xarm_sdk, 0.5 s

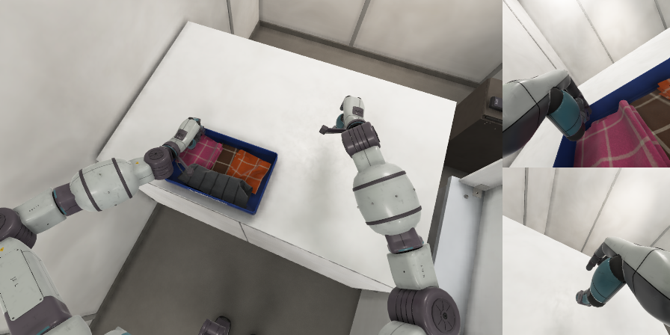R 1012 -7 963, 24 20 -95, 96 7 26, 37, tips 21 18 153, 22 98 155, 8 54 93. L 787 459 861, 50 4 -87, -86 -6 -50, 0, tips 30 -55 100, 26 -59 153, 8 -54 93. Base. Camera 419 6 1847, 30 20 -93, 45 -89 -4
right.set_servo_cartesian([1011.9, -7.3, 963.4, 164.8, -10.0, 97.0])
right.set_gripper_position(267)
right.move_thumb(21.2, 18.2, 153.3)
right.move_index(21.5, 97.7, 154.8)
right.move_middle(8.3, 54.1, 93.0)
left.set_servo_cartesian([787.1, 459.3, 860.7, -150.1, 0.2, -85.8])
left.set_gripper_position(0)
left.move_thumb(29.7, -54.8, 99.8)
left.move_index(25.9, -59.3, 153.5)
left.move_middle(8.4, -54.5, 93.1)
base.move(0.0, 0.0, 0.0)

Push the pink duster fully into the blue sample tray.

right.set_servo_cartesian([1011.9, -7.3, 963.3, 164.8, -10.0, 97.0])
right.move_thumb(21.4, 18.2, 153.3)
right.move_index(21.5, 97.9, 154.8)
right.move_middle(8.5, 54.2, 92.2)
left.set_servo_cartesian([788.8, 456.9, 839.8, -150.2, 4.2, -83.6])
left.move_thumb(30.2, -54.3, 100.3)
left.move_index(25.7, -59.1, 153.8)
left.move_middle(8.3, -54.5, 93.0)
